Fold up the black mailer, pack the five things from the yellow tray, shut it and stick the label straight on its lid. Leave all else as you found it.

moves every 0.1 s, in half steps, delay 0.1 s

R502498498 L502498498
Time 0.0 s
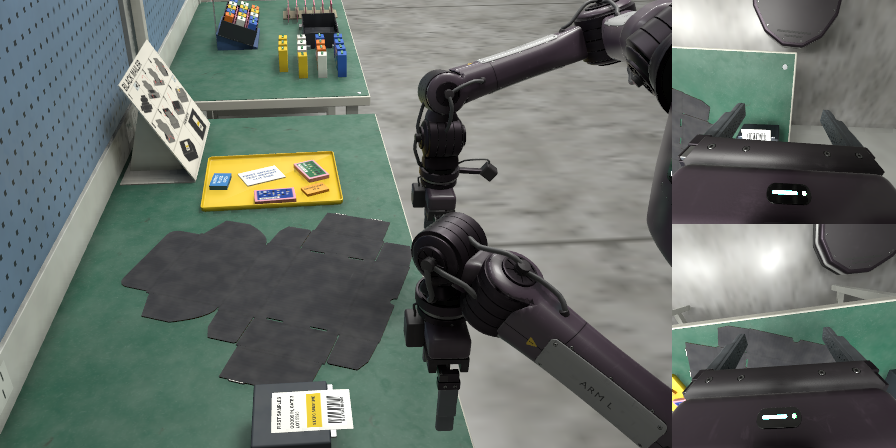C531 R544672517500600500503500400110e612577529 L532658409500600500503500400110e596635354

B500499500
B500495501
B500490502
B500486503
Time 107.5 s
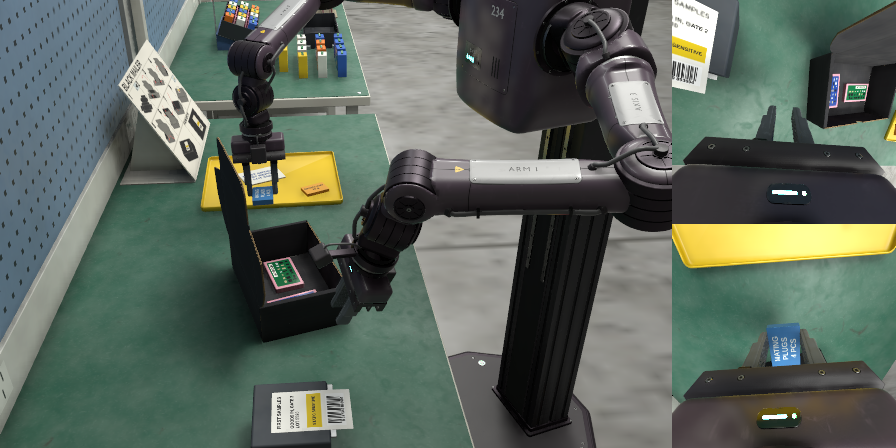C531 R459677575503600494599498513044e493579639 L500668462467591524475467591022e596595432

R540488402500492500500
R538490402500492500500
R538490402502492502500e484498411
R536490402502492502500
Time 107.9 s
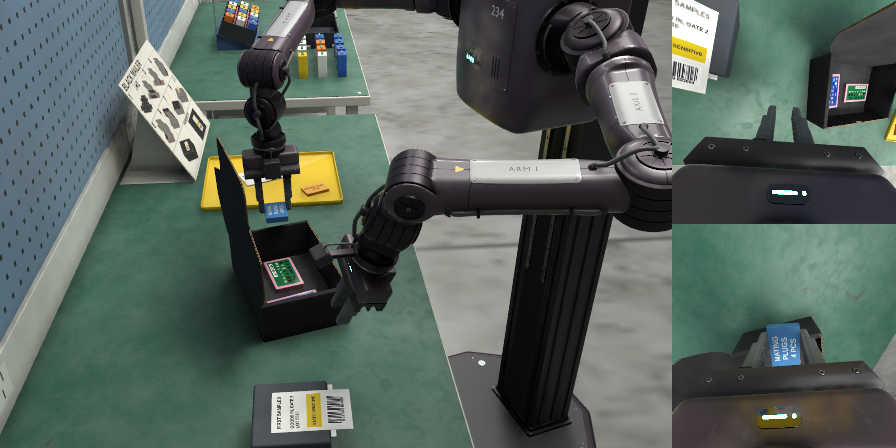C531 R468675553503600495598498519044e489580625 L500668462466591524475467591022e596595432

R534492402502490502500
R534496402502490502500e503496396
R532496400502490502500e509492386
R528500402504490504500e521492383
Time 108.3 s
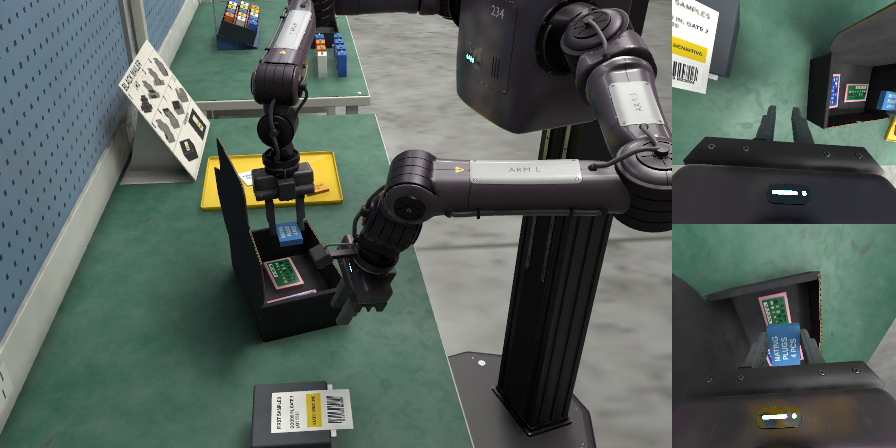C531 R475674530502600497597499526044e488579603 L500668462466591524475467591022e596595432

R524512405504488504500e534496382
R519526417502488502500e539512394
R511540451500492502500
R505552488
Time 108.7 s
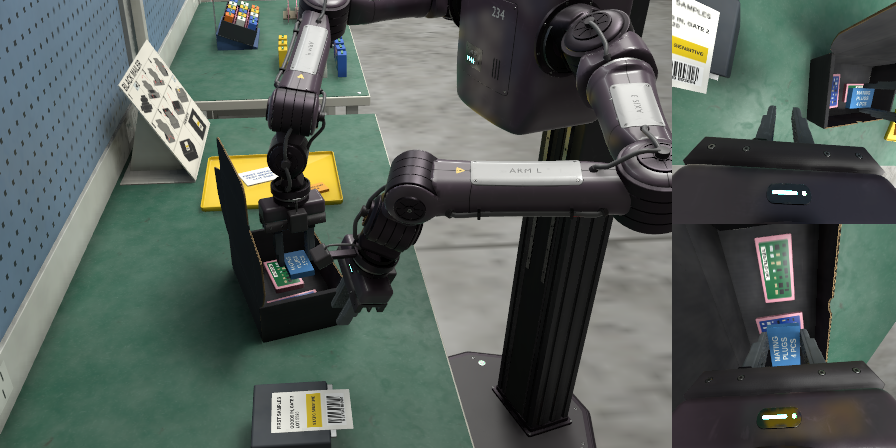C531 R480678510501600500594499534044e494579578 L500668461466591524475467591022e596595432

R500556504
R500554506
R502546504
R504536502
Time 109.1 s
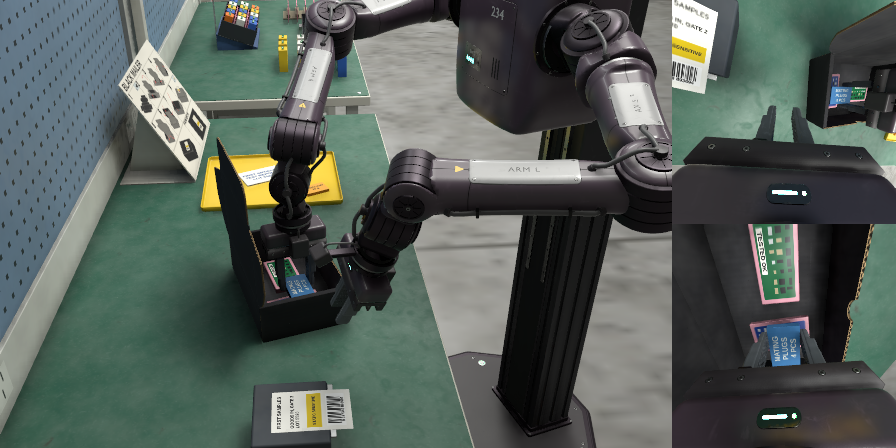C531 R480691509500600500594500534044e497587574 L500668462466591524475467591022e596595432

R504524502
R502514504500500500510
hold
hold
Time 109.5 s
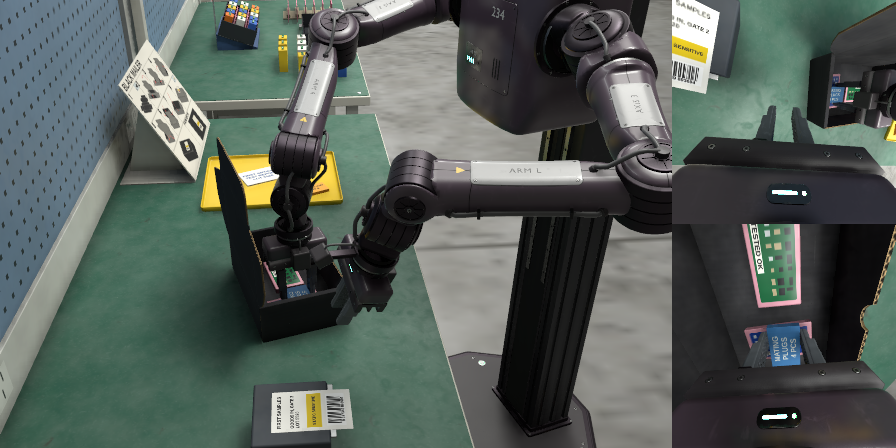C531 R480696509501600500594500535044e499591572 L500668461466591524475467591022e596595432

hold
hold
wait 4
R500498504
R498498506
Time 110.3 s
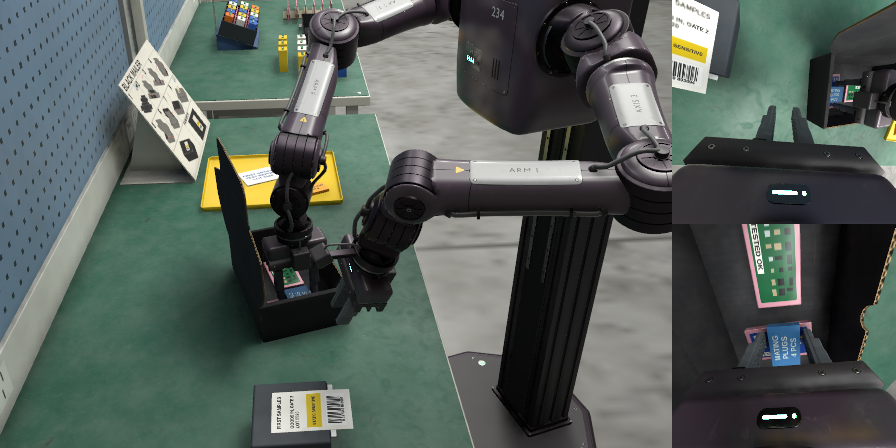C531 R480696509500600500594500535054e499591572 L500668461466591524475467591022e596595432

hold
hold
hold
R502480504
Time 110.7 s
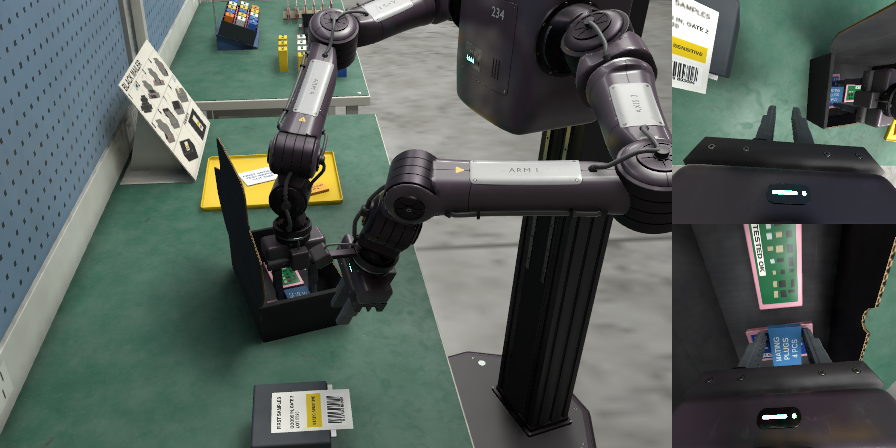C531 R479696510501600500594500535054e499591573 L500668461466591524475467591022e596595432

R502458504
R502444504
R502440502
R502436504
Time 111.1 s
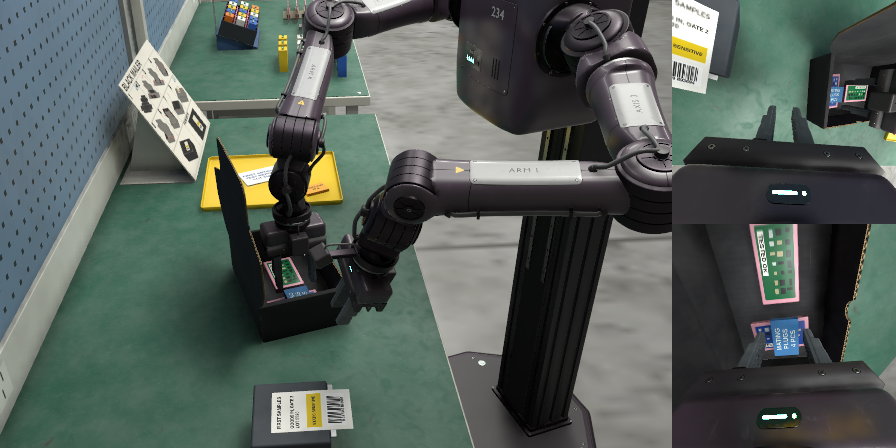C531 R480687510500600500594500535054e497586575 L500668462466591524475467591022e596595432

R501438510500496500531
R503450544498474498500
R505462584496452496500
R499476612496448496500
